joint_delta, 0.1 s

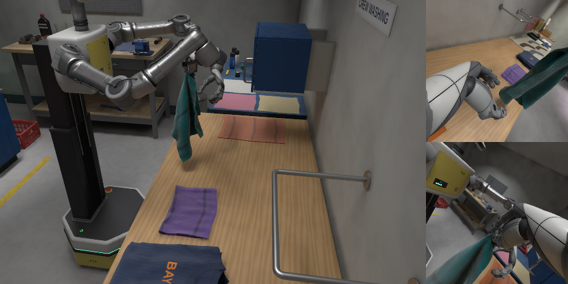R joints 68 46 -25 76 137 -101 -57, 611 -151 1283, -24 44 -87, -42 76 50, 0, tips 18 48 133, 30 61 136, 6 61 137, -11 53 131. L joints 87 47 -86 87 135 -39 25, 656 -11 1118, -57 -56 -60, -80 53 26, 60, tips 12 -13 134, 25 -89 135, 7 -89 135, -12 -89 131. Torso joints 826. Base. Camera 922 -1509 1749, -13 85 -51, 99 16 1

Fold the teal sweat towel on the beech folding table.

R504497500494504490497500t503526487i492481492m500488494r500501500 L499466510466523490503501t500500500i500500500m500500500r500500500 T499 B500500500
